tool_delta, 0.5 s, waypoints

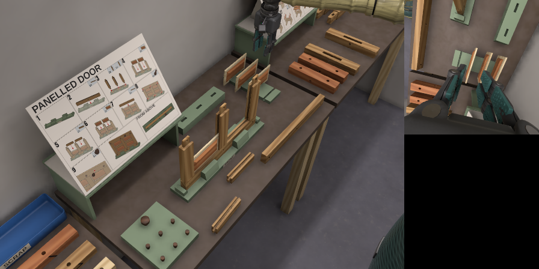R 231 958 1284, -2 100 1, -77 -3 63, 34. Camera 1187, 0 75 66, 100 0 0

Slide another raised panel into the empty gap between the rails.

R501501635499500501500
